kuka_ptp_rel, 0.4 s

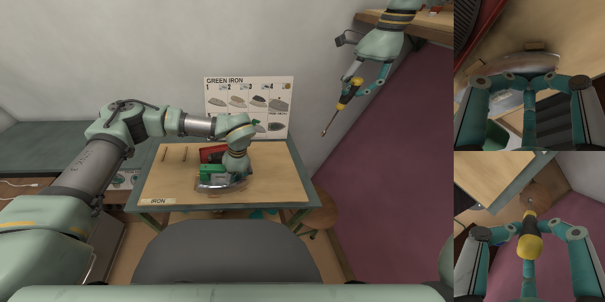R joints 129 39 -126 62 -101 120 -136, 559 -388 335, 0 0 -100, 34 -94 0, 25, tips 0 -19 145, 19 10 145, -19 10 146. L joints 87 9 -97 103 -126 101 -28, 419 -34 57, 0 0 -100, -2 -100 0, 6, tips 0 11 132, 9 -5 132, -10 -5 132. Torso joints 386. Base. Camera 106 -2 559, 67 0 -75, 0 -100 0

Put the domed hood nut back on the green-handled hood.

R: PTP_REL {A1 -0.05, A2 -0.04, A3 -0.01, A4 -0.10, A5 0.01, A6 0.00, A7 -0.06}
R: GRIP(10.1)
L: PTP_REL {A1 -0.21, A2 -0.03, A3 -0.14, A4 -0.17, A5 -0.13, A6 -0.18, A7 -0.03}
L: GRIP(0.0)
